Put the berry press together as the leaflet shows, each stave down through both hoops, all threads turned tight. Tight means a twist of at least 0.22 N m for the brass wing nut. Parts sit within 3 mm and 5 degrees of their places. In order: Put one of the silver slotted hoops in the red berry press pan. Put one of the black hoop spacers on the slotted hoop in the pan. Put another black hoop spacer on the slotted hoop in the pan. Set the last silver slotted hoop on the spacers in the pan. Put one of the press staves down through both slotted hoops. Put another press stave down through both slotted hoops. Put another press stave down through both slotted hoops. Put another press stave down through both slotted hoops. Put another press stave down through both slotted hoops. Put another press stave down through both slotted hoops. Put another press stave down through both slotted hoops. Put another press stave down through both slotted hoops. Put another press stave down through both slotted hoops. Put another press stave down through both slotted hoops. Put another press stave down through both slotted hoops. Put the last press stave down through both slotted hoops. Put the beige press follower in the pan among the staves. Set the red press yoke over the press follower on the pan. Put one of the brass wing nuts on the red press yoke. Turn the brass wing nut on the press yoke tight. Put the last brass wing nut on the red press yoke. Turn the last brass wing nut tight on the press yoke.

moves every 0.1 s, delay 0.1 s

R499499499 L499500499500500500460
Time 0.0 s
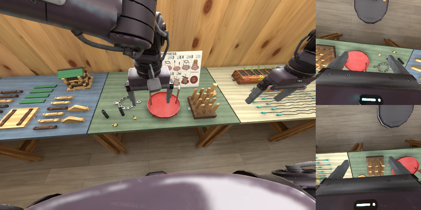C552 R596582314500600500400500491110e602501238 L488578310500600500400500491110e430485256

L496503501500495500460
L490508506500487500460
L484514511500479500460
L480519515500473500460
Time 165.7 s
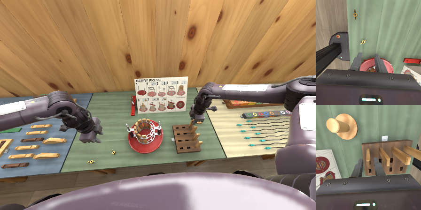C552 R557667339501600500507500400019e599555295 L416646303500600501494499600034e368546255

hold
hold
R500497499
R500485499
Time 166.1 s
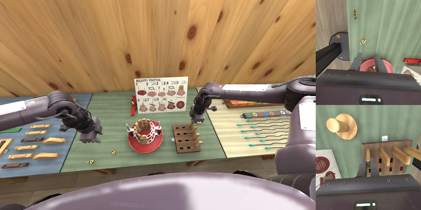C552 R557667339501600500507500400009e599555295 L416646303500600501494499600034e368546255

R500473499
R500468499
R499469498
R492464496500498500500e500483498
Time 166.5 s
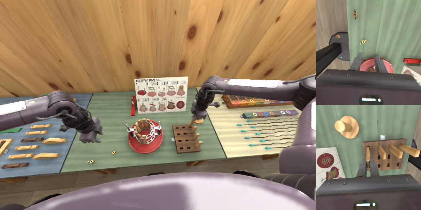C552 R557656339500600500507500400009e601551292 L416646303500600501494499600034e368546255

R484459493500497500500
R474457489500495500500
R467459487500493500500
R461462485500492500500e481477511
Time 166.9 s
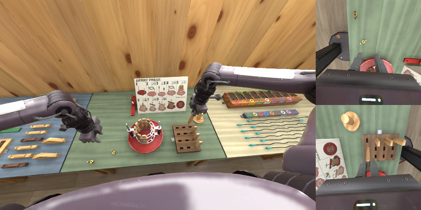C552 R548638336500600501513501401009e601544291 L416645303500600501494499600034e368546255

R458465484499492500500e476472513
R457468483499492500500e471471513
R456470483500491500500e470472511
R456472482500491500500e468475510
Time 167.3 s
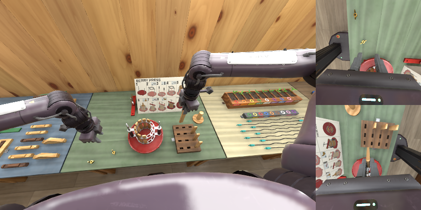C552 R529623330501600500525500403009e593533296 L416645303500600501494499600034e368546255

R455473482500491501500e464474508
R454475482500491501500e462476507
R453477482500490500500e461481507
R452482481499490500500e459488508
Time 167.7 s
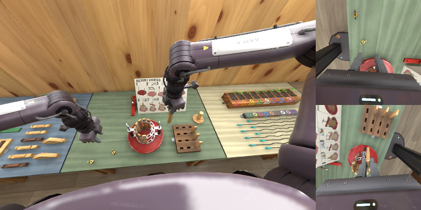C552 R509612323501600501539501408009e578521299 L416645303500600501494499600034e368546255

R451488481499490501500e458493508
R454500482500491501500e458499508
R460513484500492501500
R471527488500494501500
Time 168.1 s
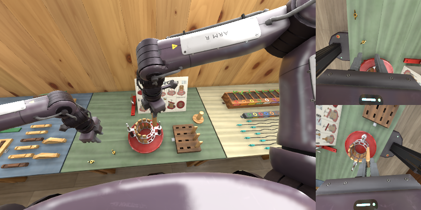C552 R488610315501600500552500414009e560517302 L416645303500600501494499600034e368546255

R484535492500496501500
R494533496
R500524499
R502512499
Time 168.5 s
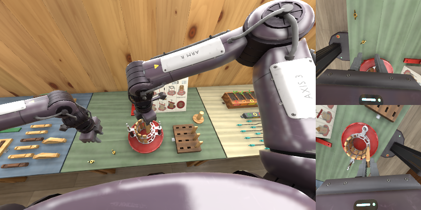C552 R481623313500600500556500417009e550524307 L416645303500600501494499600034e369546255

R502503498
hold
hold
hold
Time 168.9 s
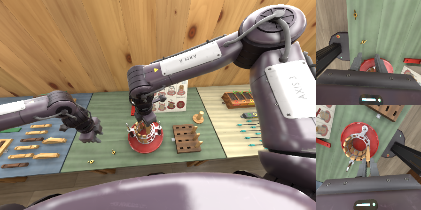C552 R481625313500600500556500417009e549526308 L416645303500600501494499600034e368546255

hold
R502500500
R503500500
hold
hold
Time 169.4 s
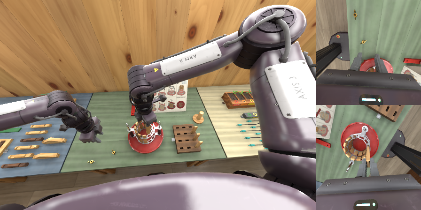C552 R481626313500600500556500417009e550526308 L416645303500600501494499600034e368546255

hold
R501509499500500499500
R501519499e491508503
R501521499
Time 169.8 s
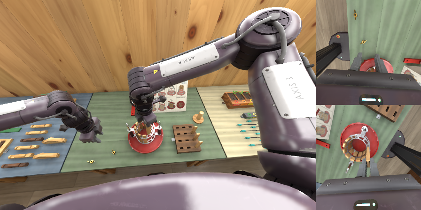C552 R481628313501600500556499417009e549527308 L416645303500600501494499600034e368546255

R501518499
R501518498
R502520498
R502526499
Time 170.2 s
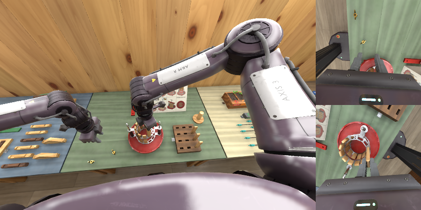C552 R481637313501600500556499417009e547531309 L416645303500600501494499600034e368546255

R501532499
R501534499
R501533499501500500500e487518502
R501527499e489513501
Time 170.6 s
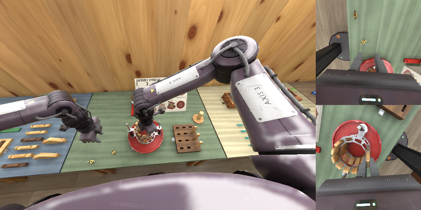C552 R481651313501600500556499417009e544540312 L416645303500600501494499600034e368546255

R501519499e493512501
R501514498e495512501
R502511499
R502506499
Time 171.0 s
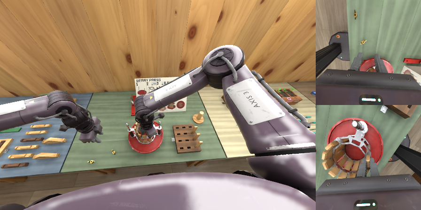C552 R481660313501600500556500417009e540545312 L416645303500600501494499600034e368546255

hold
hold
R501499499
hold
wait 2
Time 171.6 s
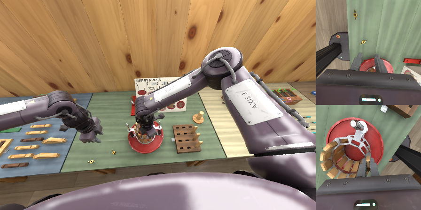C552 R481661313501600500556500417009e540546312 L416645303500600501494499600034e368546255

R501499499500500500512
hold
hold
hold
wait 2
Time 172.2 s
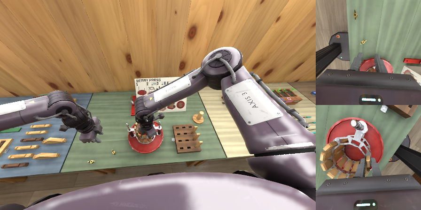C552 R481661313501600500556500417021e540546312 L416645303500600501494499600034e368546255

R502496499
R502487499
R503478500
R506469500500501500500
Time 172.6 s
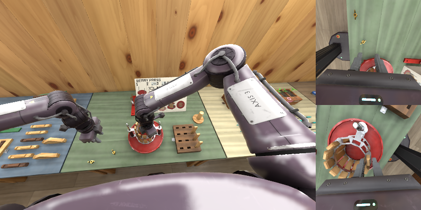C552 R482656313501600500556500417021e542543312 L416645303500600501494499600034e368546255

R513465501500502500500
R525466504500505500500e528476496
R538472506500507500500
R546483507500509500500
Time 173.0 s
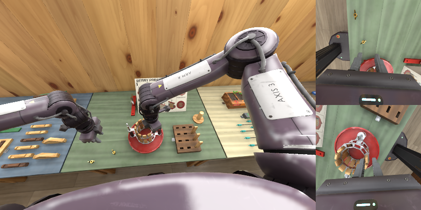C552 R490643314501600501551500414021e550536311 L416645303501600501494499600034e369546255

R550494508499510500500
R551501509499510500500e543499491
R547505508500509500508e537501490
R539507506500507500500e529504491
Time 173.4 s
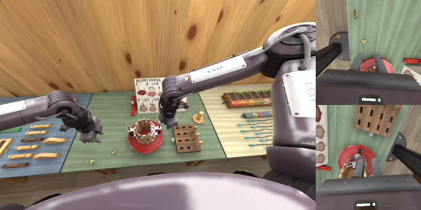C552 R510641318500600500538500408021e570532307 L416645303500600501494499600034e368546255

R533508505500506500500e525504491
R531508505500506500500e526510491
R534509506500507500500e529517490
R542511507500508500500e536523485
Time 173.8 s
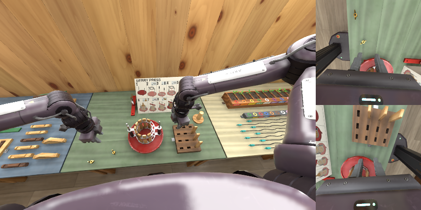C552 R525645321500600499529499404029e583534302 L416645303500600501494499600034e368546255

R548513508500509500500e538525480
R550514508501509500500e535525477
R548515508501509500500e531524476
R544514507500509500500e525519478
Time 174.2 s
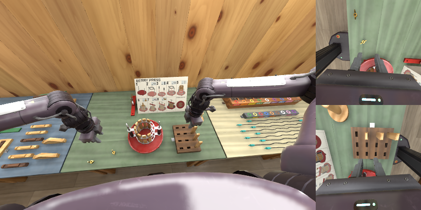C552 R545651324500600500516500401029e599544293 L416645303500600501494499600034e368546255

R535514506500507500500
R521514504500504499500
R509513501500502499500
R502506500
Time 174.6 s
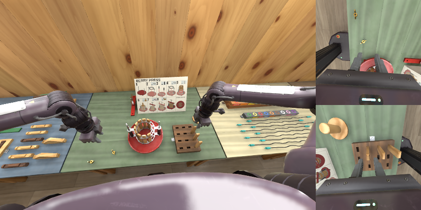C552 R558658327500600499507499400029e607551286 L416645303500600501494499600034e367546255

R500501499
hold
hold
hold
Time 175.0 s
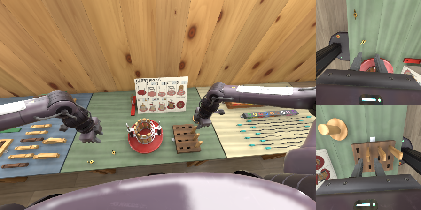C552 R558658327500600499507499400029e607551286 L416645303500600501494499600034e368546255

hold
R499499499
R498499499
hold
hold
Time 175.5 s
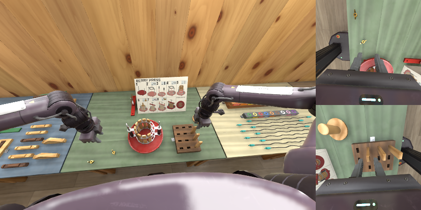C552 R558658327500600499507499400029e607551286 L416645303500600501494499600034e368546255

hold
R500509499
R500518499501501501500
R501520499e498515502 Le501499502
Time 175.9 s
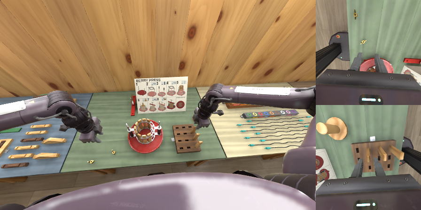C552 R558661327500600500507499400029e607552287 L416645303500600501494499600034e368546255

R500517499501500500471
R500510498
hold
hold
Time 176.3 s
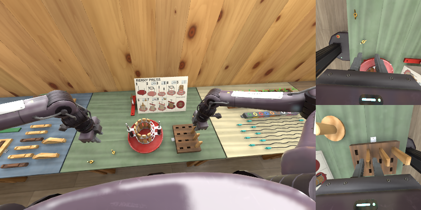C552 R558667327500600501506501400009e606556287 L416645303500600501494499600034e368545255

R500499499
hold
R500497499
R500486499
R500474499
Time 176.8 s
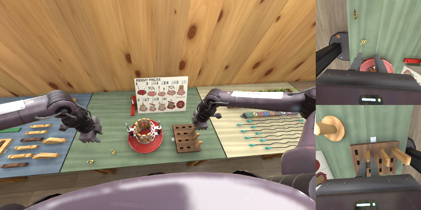C552 R558666327500600501506501400009e606556287 L416645303500600501494499600034e368545255

R500470499500499500500
R500470499500496500500
R497466499499488500500
R492460500500481500500
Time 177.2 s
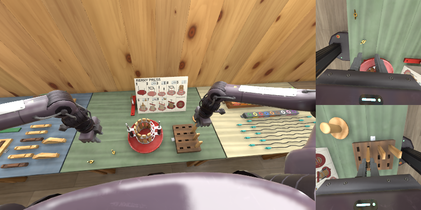C552 R558653327500600501511501401009e609551283 L416645303500600501494499600034e368545255

R484456500500476500500e494480505
R476455501500474500500e487478512
R469457501500473499500e481473517
R465461501500472500500e474466518
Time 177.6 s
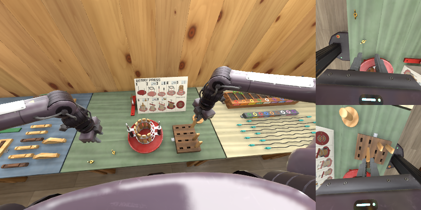C552 R549634328499600501546501411009e605542287 L415645303500600501494499600034e368545255

R461465502500473500500e469466519
R458468502500474500500e465467518
R456471502499475500500e462468517
R455473502500475500500e461474515
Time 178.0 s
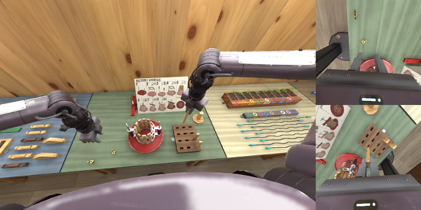C552 R534621329500600500575500434009e595530292 L416645303500600501494499600034e368545255

R454476502500475501500e461481514
R453478502500475501500e459484513
R453482503500473501500
R453487502500471500500
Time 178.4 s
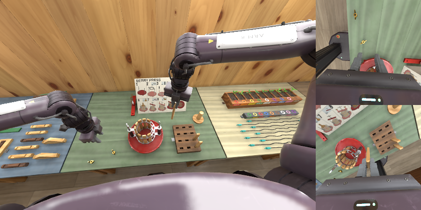C552 R511609331500600500596500472009e574519300 L416645303500600501494499600034e368545255

R457494502500471500500
R462501502500471501500
R468511502500471501500
R475521501500471501500
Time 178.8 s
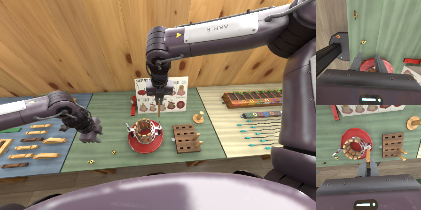C552 R495607332500600499599500511009e561517302 L416646303500600501494499600034e369545255

R484530500501473501500
R491534499501476501500
R496529499500484500500
R500522499500492500500
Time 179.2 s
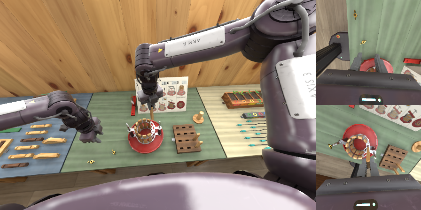C552 R486620333500600499587500550009e551521305 L416645303500600501494499600034e369545255

R501511499
R502503498
hold
hold
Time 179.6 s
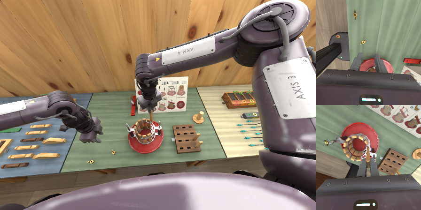C552 R485626333500600499583500556009e549524307 L416645303500600501494499600034e369545255

R501499499
hold
hold
R502499499
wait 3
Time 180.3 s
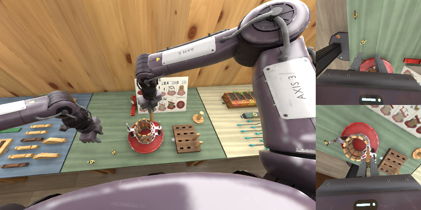C552 R486626333500600499583500555009e549524307 L416645303500600501494499600034e368545255

R501509499
R501519499
R501522499501499500500
R501519500
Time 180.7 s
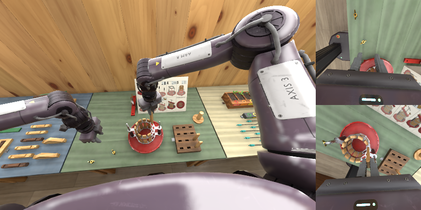C552 R485631333500600499583500556009e548527308 L416645303500600501494499600034e368545255

R501518499
R502519499
R502525499
R501532499
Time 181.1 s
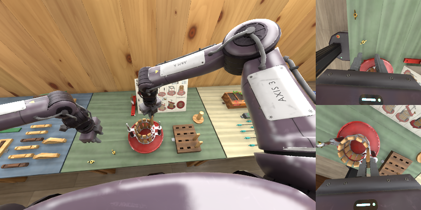C552 R486640333500600500583500556009e547532310 L416645303500600501494499600034e369545255

R501535499
R501533499
R501527499
R502520498
